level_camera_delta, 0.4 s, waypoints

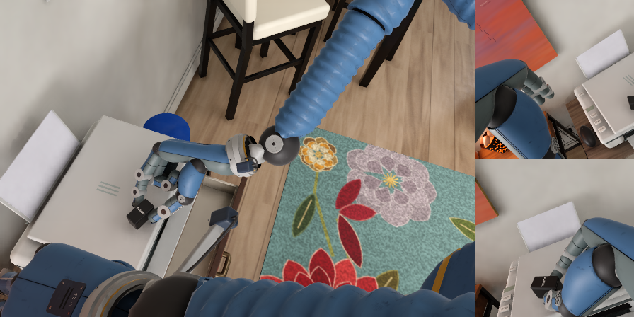R -108 778 329, -52 64 -57, -74 0 67, 8, tips 26 51 197, 29 98 199, 11 72 101, -18 69 90. L -136 588 98, 0 100 0, 96 0 -29, 154, tips 26 17 196, 37 -167 198, 7 -168 200, -22 -169 194. Camera 1701, 10 86 51, 99 -11 0

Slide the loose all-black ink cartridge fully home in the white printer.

R552507472501538496492t503525492i504476491m500500500r500499500 L500500500500500500500
